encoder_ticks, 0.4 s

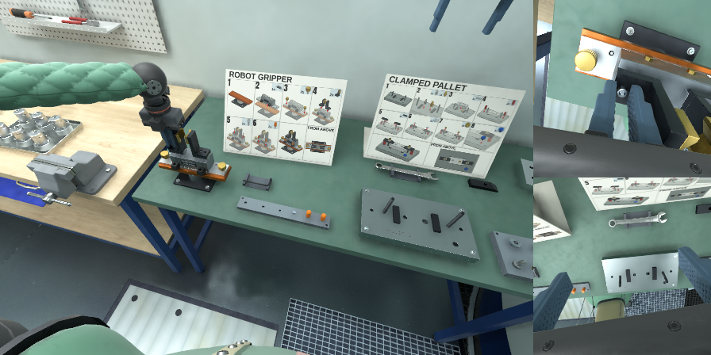R joints 99 49 -82 87 -85 105 -141, 860 -349 1329, 0 0 -100, 0 -100 0, 110. L joints 95 66 -110 113 86 -75 44, 691 400 1015, 0 0 -100, -5 -100 0, 14. Torso joints 797. Base. Head 8 49. Camera 141 12 1552, 64 10 -76, 15 -99 0
3173,2601,1118,3034,1079,3241,444,110,3133,2802,799,3329,3023,1191,2548,14,797,0,0,2048,2145,2609

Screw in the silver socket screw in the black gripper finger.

3171,2602,1118,3035,1078,3240,445,110,3126,2801,806,3327,3025,1190,3111,14,799,0,0,2048,2144,2608
